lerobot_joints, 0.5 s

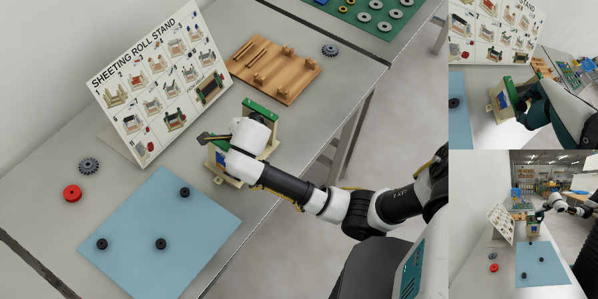R joints 13 10 98 -23 -95 62, 450 -378 149, 1 1 -100, 37 -93 -1, 10, tips 16 30 123, 15 65 125, 7 45 63, -10 42 56, -22 42 51. Torso joints 451. Base. Camera 246 351 1233, 18 -54 -82, -95 -31 0
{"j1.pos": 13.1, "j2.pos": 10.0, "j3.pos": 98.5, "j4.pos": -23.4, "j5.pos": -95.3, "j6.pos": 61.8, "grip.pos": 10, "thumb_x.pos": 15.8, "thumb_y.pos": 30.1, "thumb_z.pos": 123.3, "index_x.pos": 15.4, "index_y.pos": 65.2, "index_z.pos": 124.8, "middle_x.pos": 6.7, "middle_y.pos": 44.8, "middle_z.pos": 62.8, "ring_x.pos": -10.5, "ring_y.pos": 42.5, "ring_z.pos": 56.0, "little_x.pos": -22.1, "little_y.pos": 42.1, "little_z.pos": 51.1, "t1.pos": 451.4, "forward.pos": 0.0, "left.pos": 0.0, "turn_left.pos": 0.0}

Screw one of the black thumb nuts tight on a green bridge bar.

{"j1.pos": 14.7, "j2.pos": 9.1, "j3.pos": 96.3, "j4.pos": -26.2, "j5.pos": -97.6, "j6.pos": 65.7, "grip.pos": 15, "thumb_x.pos": 16.4, "thumb_y.pos": 27.3, "thumb_z.pos": 122.8, "index_x.pos": 14.5, "index_y.pos": 69.3, "index_z.pos": 124.8, "middle_x.pos": 6.7, "middle_y.pos": 44.8, "middle_z.pos": 62.8, "ring_x.pos": -10.7, "ring_y.pos": 42.7, "ring_z.pos": 55.7, "little_x.pos": -21.7, "little_y.pos": 42.2, "little_z.pos": 51.3, "t1.pos": 451.4, "forward.pos": -0.1, "left.pos": -0.1, "turn_left.pos": 0.0}
